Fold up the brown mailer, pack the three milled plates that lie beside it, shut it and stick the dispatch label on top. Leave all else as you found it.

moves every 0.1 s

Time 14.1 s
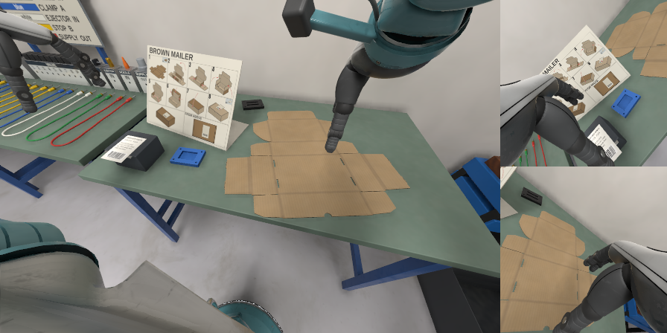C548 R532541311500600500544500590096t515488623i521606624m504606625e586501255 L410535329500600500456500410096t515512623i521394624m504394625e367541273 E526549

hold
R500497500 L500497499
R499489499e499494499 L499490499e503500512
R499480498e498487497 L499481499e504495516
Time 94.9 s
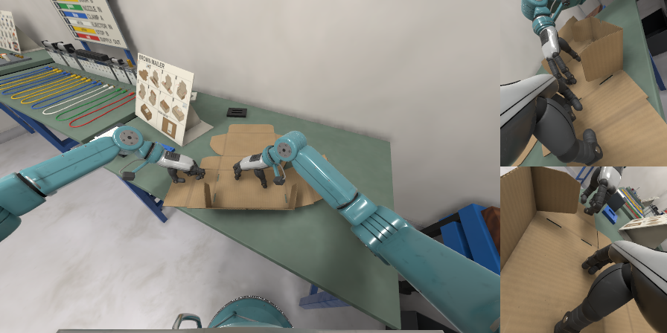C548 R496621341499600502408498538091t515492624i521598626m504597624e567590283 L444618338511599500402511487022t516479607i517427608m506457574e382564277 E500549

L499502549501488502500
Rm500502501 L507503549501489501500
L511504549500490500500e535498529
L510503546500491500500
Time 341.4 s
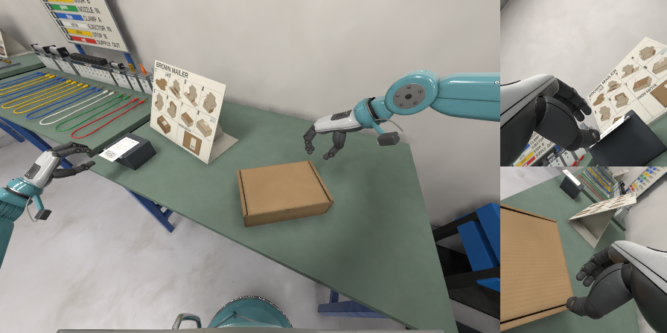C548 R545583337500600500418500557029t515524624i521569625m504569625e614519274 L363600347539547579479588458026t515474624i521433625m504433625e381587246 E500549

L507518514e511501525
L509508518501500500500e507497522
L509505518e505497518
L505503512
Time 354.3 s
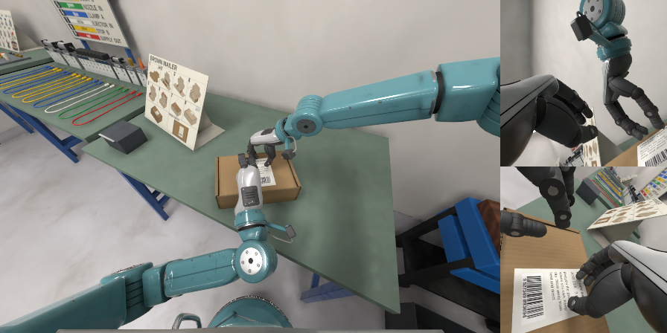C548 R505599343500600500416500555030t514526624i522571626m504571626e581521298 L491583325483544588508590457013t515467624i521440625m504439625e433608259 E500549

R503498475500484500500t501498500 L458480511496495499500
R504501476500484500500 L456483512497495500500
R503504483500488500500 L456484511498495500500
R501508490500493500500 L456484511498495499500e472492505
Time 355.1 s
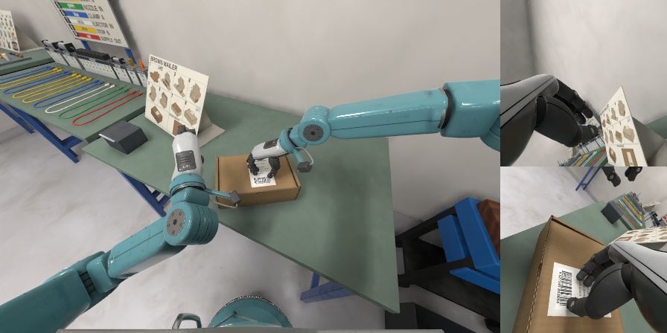C548 R506602334500600500406500535030t515524624i521569625m504569625e588526297 L458571333475550583515586452012t515467624i521440625m504439625e412602262 E500549

Rt501506499i500498500m501499500
Rt501511498i500495499m501498500
Rt501514497i500493498m500497499
Rt501508498i500493499m500497500
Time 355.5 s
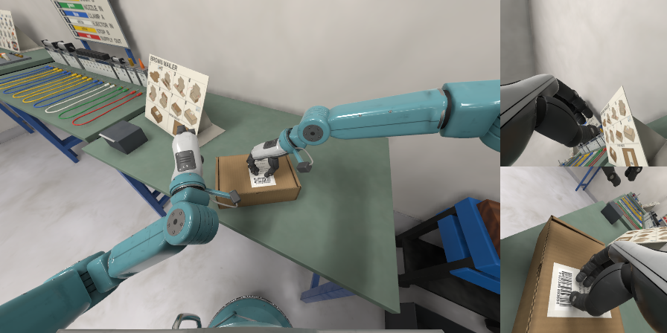C548 R506602334499600500406499535015t516535622i521564624m504567624e588526296 L458571333474550583515587452012t515467624i521440625m504439625e412602262 E500549

R502503499t499491502i500504502m500502502
Rt499488503m500503502 L500500500
Ri500507501m500504502
Ri500506501 L499501501
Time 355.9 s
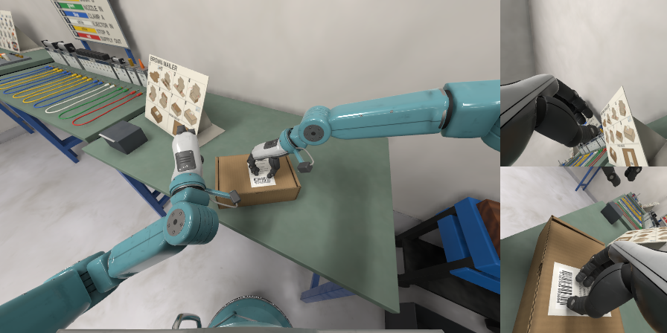C548 R506602334499600500406499535027t515525624i521567625m504568625e588526296 L458571333474550583515587452012t515467624i521440625m504439625e412602262 E500549

Ri500506501
Ri500505501m500503502
Rm500504502 L500500501
Ri500505501
Rt501499500
R500500499
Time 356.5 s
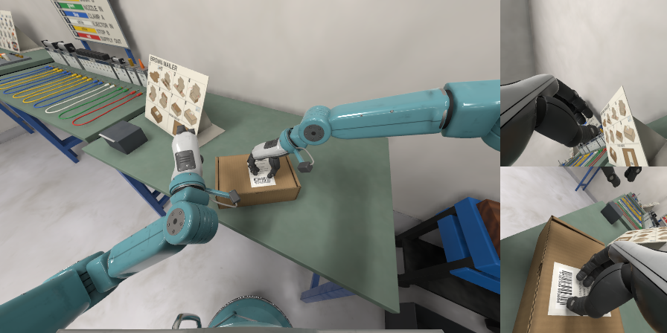C548 R506602334499600500406499535030t515524625i521570626m504569625e588526296 L458571333474550583515587452012t515467624i521440625m504439625e412602262 E500549

R500494497500498499500i501504500
R500491493500493499500i501502500m500504501
R501493487500488500500i500498500m500499500e505503498
R501500485500486500500i500496500m500498499
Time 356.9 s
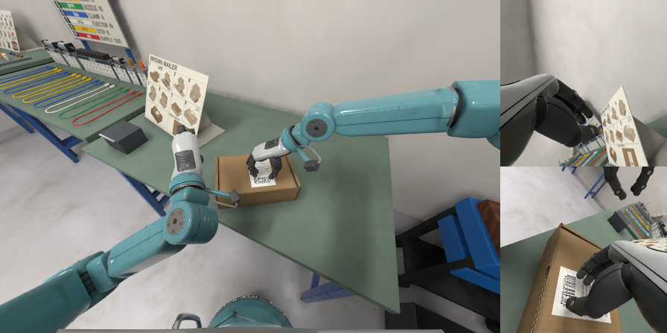C548 R506599330500600500403500523033t516524625i521572626m504572627e590526295 L458571333474550583515587452012t515467624i521440625m504439625e412602262 E500549

R501504488500488500500m500497499
R501508492499492500500t499500500
R500509497
R500508500
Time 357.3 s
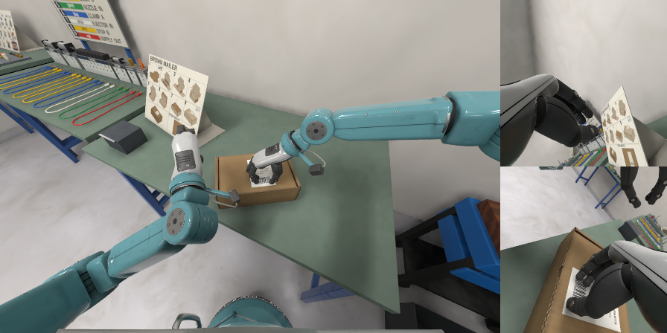C548 R506602327500600500401500514030t515524625i522569626m504569625e591530295 L458571333474550583515587452012t515467624i521440625m504439625e412602262 E500549

hold
R501504500m500501500
Rt500501500i499501500
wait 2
R500493500t501495500i500506500m500507501 L500496500t500506500i500494500m500494500
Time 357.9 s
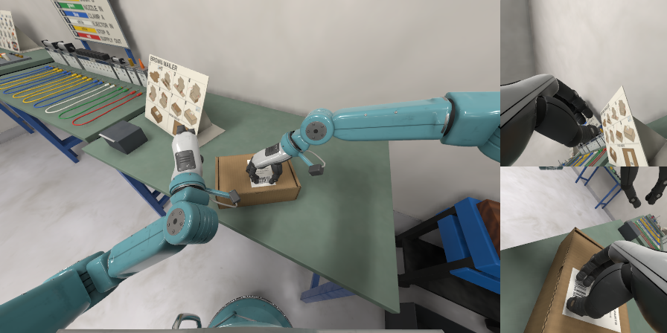C548 R506602327500600500401500514030t515524624i521570626m504569625e591531296 L458571333474550583515587452013t515467624i521439625m504439625e412602262 E500549

R502482501t501487499i500513499m500514500 L500492500t500512500i500488500m500488500
R511473504501503500500t500483500i500517500m500517500e510484492 L500490500t500516500i500484500m500484500
R522472506500507500500t500485500i500514500m500514500e517483487 L500490500t500518500i500483500m500483500
R533474509500510500500e524487482 L501490500t500513500i500487500m500487500
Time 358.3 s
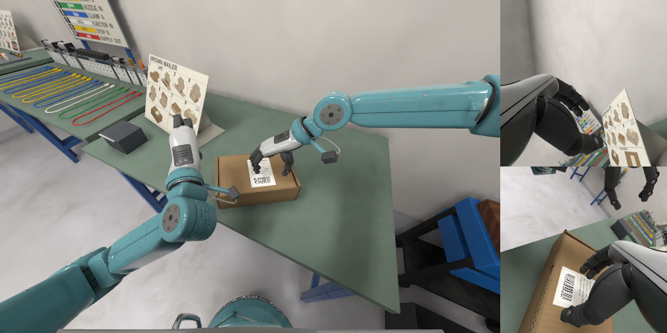C548 R513591329500600500402500520066t515507624i521588626m504588626e595525292 L458567333474550583515587452050t515485624i521420625m504420625e413602264 E500549

R539477511500511500500m500503500e527491479 L501491500t500508500i500493500m500493500
R542479512500512500500e526493478 L500495500
R542479512500512500500e525494477 L500498500
R542480512500512500500e522494478
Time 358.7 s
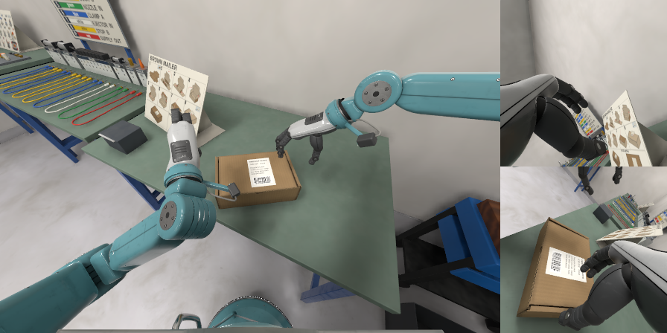C548 R530582333499600501407499537070t515504624i521589625m504590626e607522282 L458564333474550583515587452060t515491624i521416625m504416625e414601265 E500549

R543480512499512499500
R543479513499512499500
R542479513500512500500
R542479513500512500500
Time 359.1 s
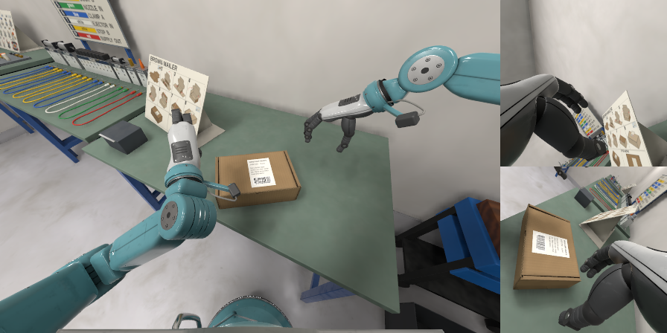C548 R549573339499600500415499553070t515504624i521589625m504590626e614521274 L458565333474550583515587452060t515491624i521416625m504416625e414601265 E500549

R540481511500512499500e510496484
R525488507e506497490
R509496503500503500500e502498496
hold
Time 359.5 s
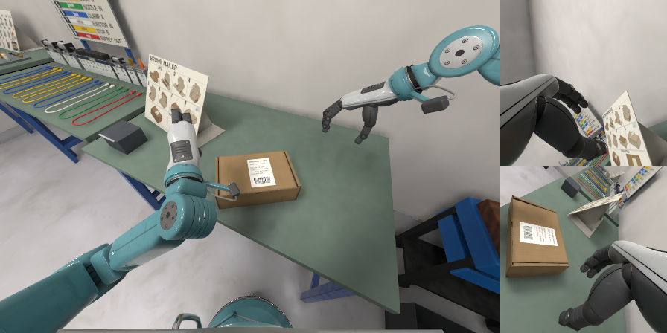C548 R558569341500600500420500561070t515504624i521589625m504590626e617520269 L458564333474550583515587452060t515491624i521416625m504416625e414601265 E500549

hold
R499500500
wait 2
R499500500
hold
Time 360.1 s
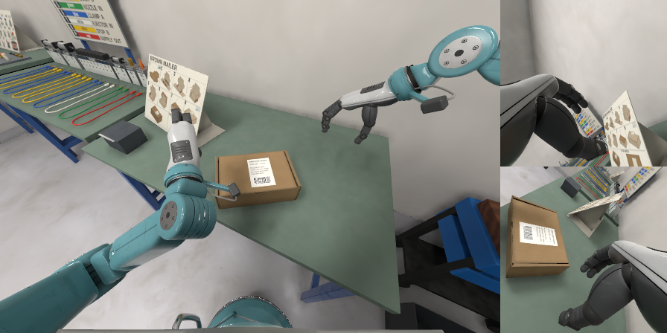C548 R557569341500600500420500560070t515504624i521589625m504590626e617520269 L458564333474550583515587452060t515491624i521416625m504416625e414601265 E500549

hold
hold
hold
hold
